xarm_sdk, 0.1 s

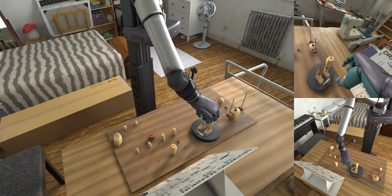R 583 -284 176, -5 20 -98, 97 24 0, 26, tips 15 19 124, 15 75 126, 6 44 72, -10 41 62, -21 39 57. Base. Camera 764 -793 721, -55 53 -64, 74 67 -8
arm.set_servo_cartesian([582.9, -284.5, 175.9, 179.9, -12.0, 104.0])
arm.set_gripper_position(228)
arm.move_thumb(14.8, 18.6, 124.4)
arm.move_index(15.0, 75.1, 125.6)
arm.move_middle(6.1, 43.6, 72.0)
arm.move_ring(-9.7, 41.0, 61.8)
arm.move_little(-21.5, 39.3, 57.1)
base.move(0.0, 0.0, 0.0)

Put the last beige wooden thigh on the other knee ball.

arm.set_servo_cartesian([559.1, -344.3, 158.0, 179.9, -12.0, 93.0])
arm.move_thumb(14.9, 18.5, 124.4)
arm.move_index(14.9, 75.3, 125.0)
arm.move_middle(6.6, 43.3, 73.7)
arm.move_ring(-9.7, 40.0, 64.8)
arm.move_little(-21.5, 39.3, 59.1)
base.move(0.0, 0.1, 0.0)
